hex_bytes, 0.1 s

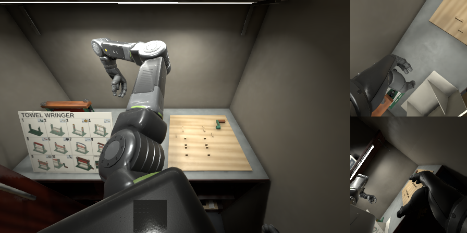R 198 405 -10, -68 -6 73, 73 -3 68, 96, tips 15 -12 123, 21 106 124, 4 106 125, -13 107 122, -28 104 102. L -310 331 559, -15 79 -60, -25 -61 -75, 28, tips 15 -25 124, 24 -69 125, 6 -69 125, -10 -40 66, -21 -39 60. Base. Head 63 41. Camera 587, 0 66 75, 100 0 0

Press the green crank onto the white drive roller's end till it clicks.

8008008008008008000008008008008008008008008008008008008008008008008D473B7E98047B2864B2E800800800800800800800800800800800800800800800800800800800800
